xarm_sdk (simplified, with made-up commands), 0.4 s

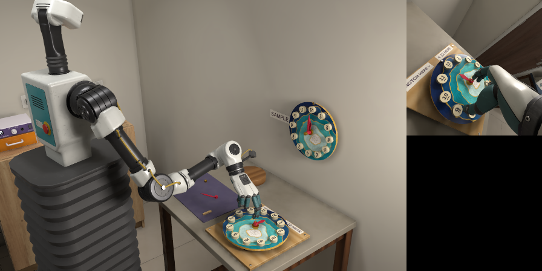R 375 -502 891, -8 2 -100, -19 -98 0, 71, tips 15 5 125, 24 90 126, 6 91 125, -10 40 66, -22 39 60. Base. Camera -584 -1231 1729, 65 64 -41, 69 -72 -4
arm.set_servo_cartesian([375.2, -502.5, 890.9, -179.9, 4.5, -10.9])
arm.set_gripper_position(628)
arm.move_thumb(15.2, 4.5, 124.8)
arm.move_index(23.7, 90.3, 125.8)
arm.move_middle(6.2, 90.7, 125.3)
arm.move_ring(-9.6, 40.3, 66.3)
arm.move_little(-21.6, 39.4, 59.9)
base.move(0.0, 0.0, 0.0)

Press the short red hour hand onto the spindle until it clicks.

arm.set_servo_cartesian([373.8, -502.5, 885.0, -179.8, 4.5, -10.9])
arm.set_gripper_position(643)
arm.move_thumb(15.3, 3.3, 124.7)
arm.move_index(23.7, 90.5, 125.8)
arm.move_middle(6.1, 91.3, 125.3)
arm.move_ring(-9.6, 40.3, 65.9)
arm.move_little(-21.4, 39.4, 59.5)
